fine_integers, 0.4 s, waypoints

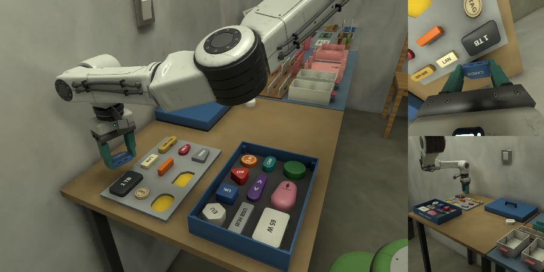R 802 271 66, 1 1 -100, 31 95 1, 58. Base. Camera 313 694 488, 41 -75 -52, -89 -46 -5
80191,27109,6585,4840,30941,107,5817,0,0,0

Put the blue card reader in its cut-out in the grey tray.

68254,23750,7170,1717,31321,41,4823,22,17,-1
